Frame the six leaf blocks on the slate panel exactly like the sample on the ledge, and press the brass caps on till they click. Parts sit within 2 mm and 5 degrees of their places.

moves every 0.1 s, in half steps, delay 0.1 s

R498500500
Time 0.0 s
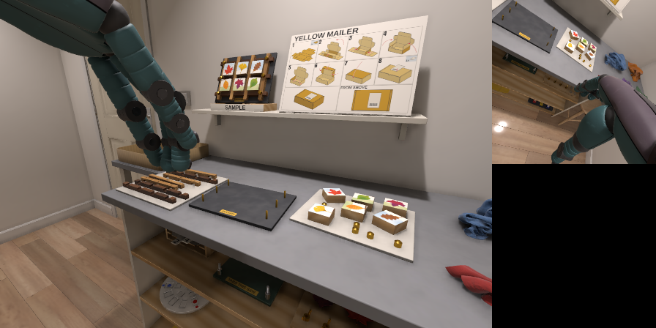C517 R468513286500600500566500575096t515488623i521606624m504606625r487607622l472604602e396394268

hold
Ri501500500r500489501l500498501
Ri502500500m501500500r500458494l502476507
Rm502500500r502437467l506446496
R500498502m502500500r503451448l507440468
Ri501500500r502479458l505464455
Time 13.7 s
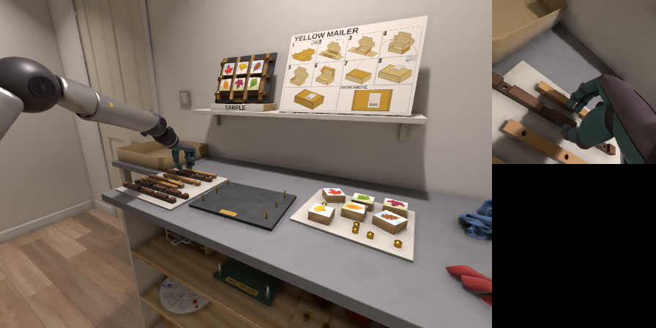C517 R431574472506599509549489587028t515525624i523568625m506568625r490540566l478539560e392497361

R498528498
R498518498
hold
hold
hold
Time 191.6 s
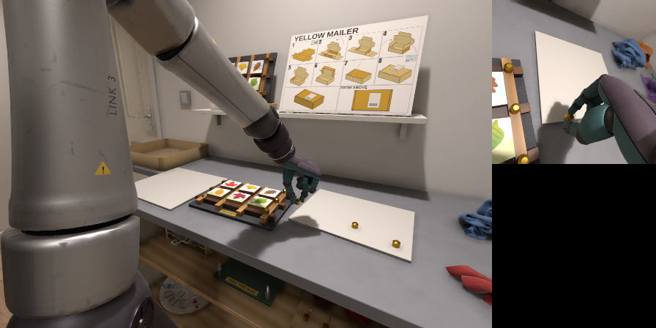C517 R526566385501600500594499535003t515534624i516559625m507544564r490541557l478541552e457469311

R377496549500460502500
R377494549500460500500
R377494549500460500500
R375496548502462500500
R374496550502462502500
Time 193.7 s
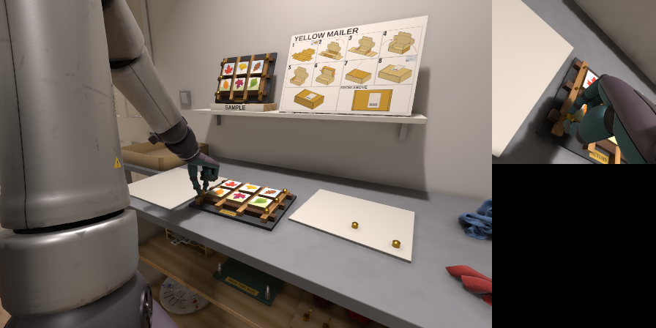C517 R461572412500600499548501587003t515534624i516558625m507545563r490543556l478542551e451470314

R500508498
hold
hold
hold
Rt501506498i501495498
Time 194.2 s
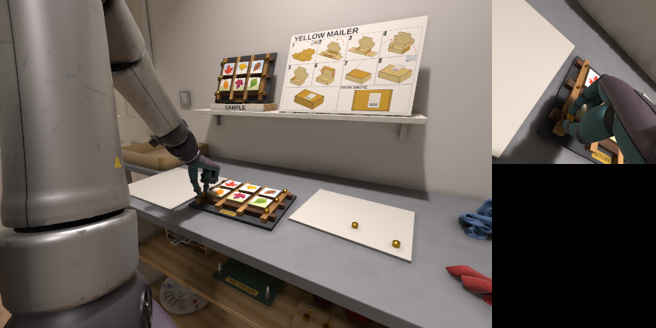C517 R461574412500600499548501587003t516534624i516558625m507545563r490543556l478542551e450470315

Rt499500500i500499500
Rt500498500i500502500
Rt500496500i499504500
Rt500496500i499504500
Rt500498500i500504500m500500501r500500501l500500501
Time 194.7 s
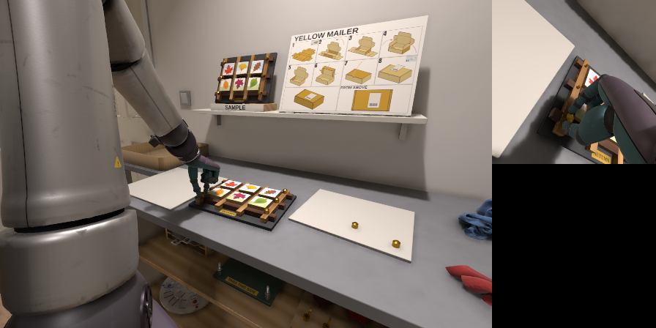C517 R461574412500600499548501587007t516531624i516561625m507545563r490543556l478542551e450470315

Rt500499500i500502500m500498504r500498504l500498504
Rm500497505r500499503l500499503
R503486497m499500505r500498506l501498505
R507464495502502500500i500501500m499500503l500500503
R532452486502510500500m500500502r500500504l500500503
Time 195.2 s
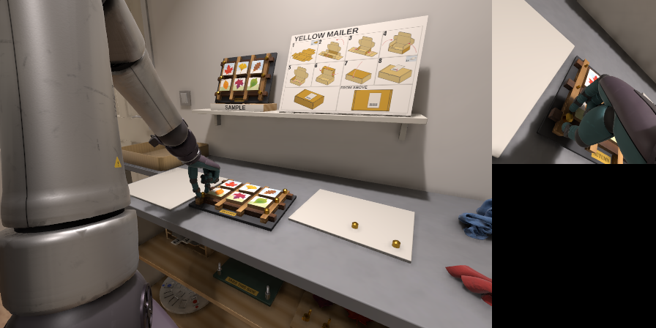C517 R461573412500600499548501587010t516529624i516565625m507543568r490541560l478540555e450470314

R570462472500524500500m500500502r500500502
R603478461500536500500t499500500m500500502r500500502l501500501
R620492457500542500500m500500502r500500502l501500501
R624498456500544500500m500500502
R625500454500544500500m500500502r500500501l500499501
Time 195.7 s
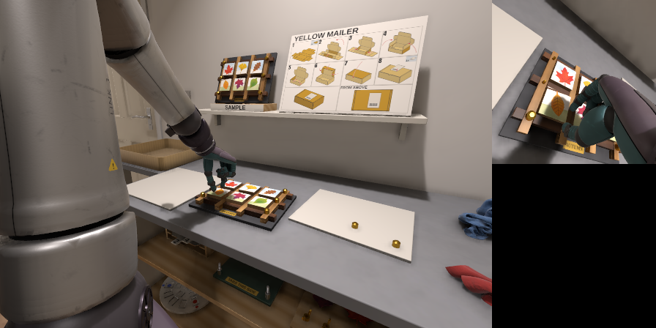C517 R477566407500600500564500577011t515529624i516566625m506543571r490540565l479540558e453468308

R625500454500544498500m500500502
R625500454500544498500m500501502
R625500454500544500500
R625500454500544500500
R627500454500542500500e506508538
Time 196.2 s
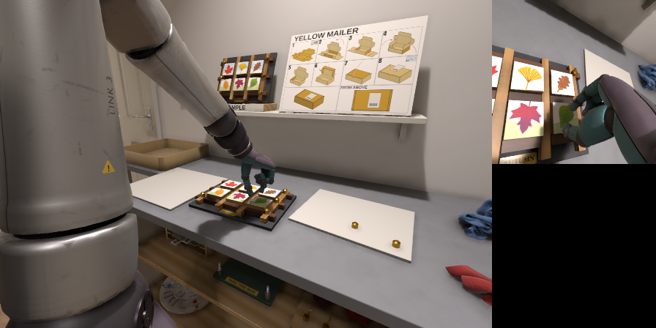C517 R505567397500600500587500550011t515529624i516566625m506544574r490540566l478539559e455469310

R625500454500542498500e509510545
R625500454500544498500e514514548
R625500454500544498500
R625500454500544500500
R625500454500544500500
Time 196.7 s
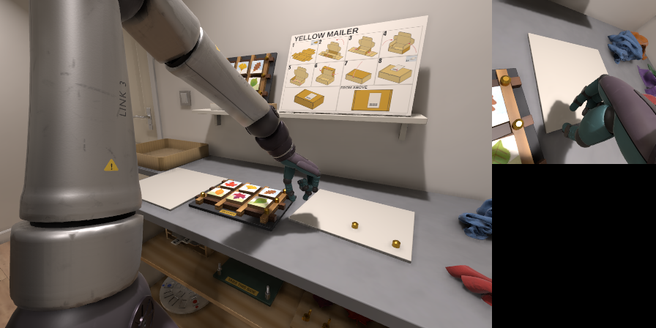C517 R534567387500600500598500518011t515529624i516566625m506544574r490540566l478539559e458471319

R625502454500544498500
R622504455500542498500
R600516463500536498500
R565536473500522500500
R530542486500510500500
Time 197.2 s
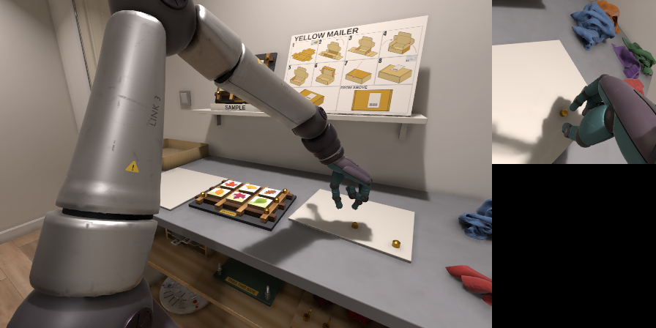C517 R561568377500600500599500485011t515529624i516566625m506544574r490540566l478539559e468478333

hold
R501510496500502498500
hold
hold
hold
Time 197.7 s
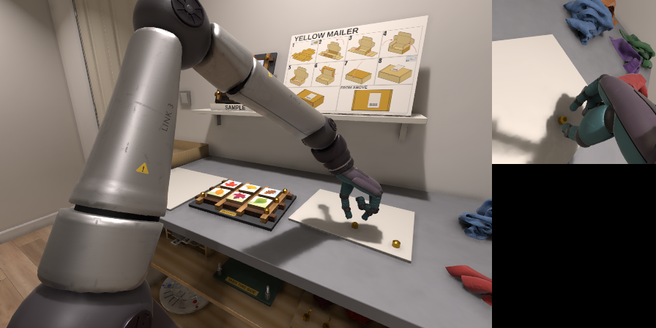C517 R565574376500600500598500480011t515529624i516566625m506544574r490540566l478539559e471481337

R498510498t500497500i499502500
R498520498
R498528498
R498528498
R498518498
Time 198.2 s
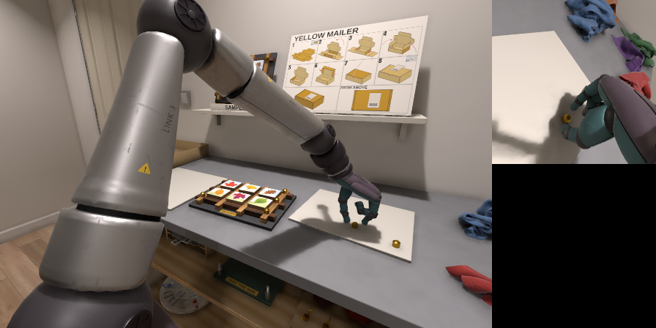C517 R565578376500600500598500480015t515526624i515567625m506544574r490540566l478539559e471482338

hold
hold
R500500498
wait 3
Rt500506500i500495500
hold
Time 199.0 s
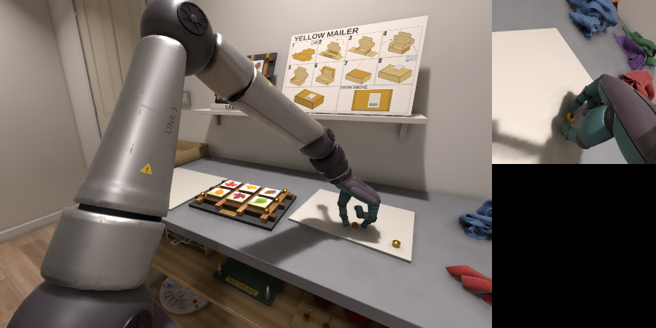C517 R565579376500600500598500480015t515526624i515567625m506544574r490540566l478539559e471482340

Ri500494500
Rt501504500i501494500
Rt501504500i501494500
Rt500504500i501494500
Rt500502499i501496498
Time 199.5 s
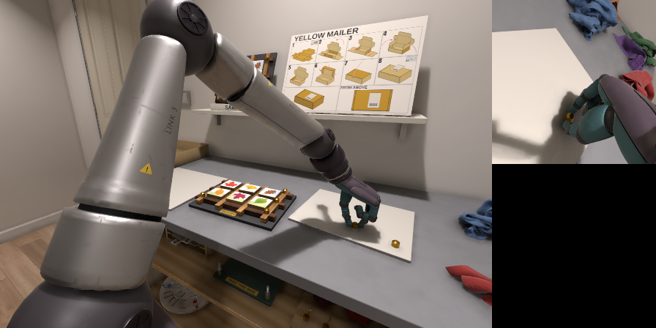C517 R565579376500600500598500480004t515533625i516560626m506544574r490540566l478539559e471482339

Rt500507498i501492497m500500498r500500498l501500499
Rt501512496i502489496m500500497r500500497l501500497
Rm500500497r500500497
R500486498t501512496i501489496m500500497r500500497l501500497
R500466498i501489496m500500497r500500497
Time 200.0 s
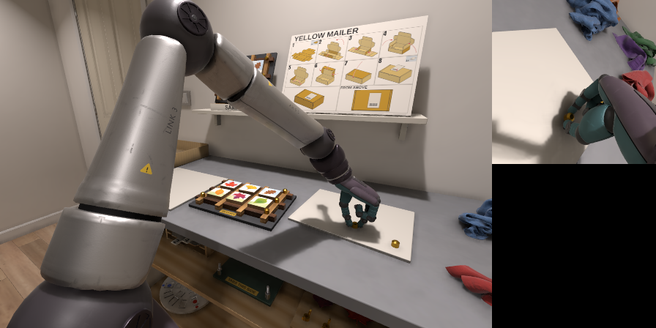C517 R565579376500600500598500480003t515533624i516558626m507544571r490540563l479539556e471482340

R488444508500498500500m500500497r500500497l500500498
R466432523500494500500m500500497r500500497l500500498
R439440544500490500500
R419464560500488500500t502511497m500500497r500501497l500501498
R408484572500486500500
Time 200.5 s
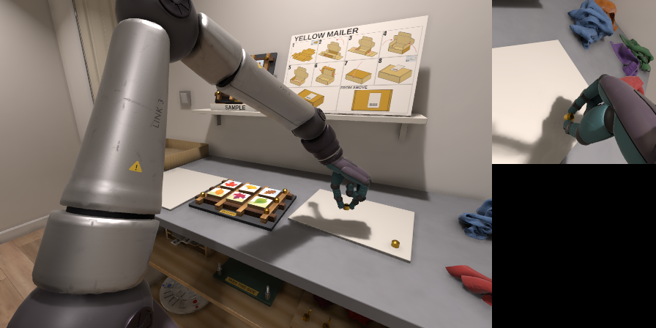C517 R558568381500600500599500484003t515533624i516558625m507544567r491540559l479539553e467479334

R404494575500484500500m500500497
R402494575500484500500m500500497r499501499l500501499
R402494575500484500500
R404496575500484502500
R404496575502484502500m500501500r500501499l500501499
